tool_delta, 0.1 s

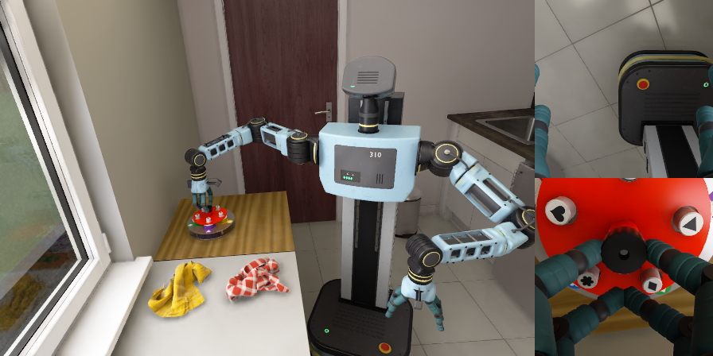R -317 679 1223, 0 100 0, -17 0 -99, 22, tips 19 -19 130, 19 20 131, -19 5 126, -19 -5 125. L 353 774 693, 0 100 0, -91 0 41, 112, tips 19 66 131, 19 -66 131, -19 -66 131, -19 66 131. Base. Camera 1493, -3 42 91, 100 8 0

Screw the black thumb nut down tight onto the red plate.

R504487502500500574485t500529484i500456470m500475481r500525482 L500500500500500500500 B500500500
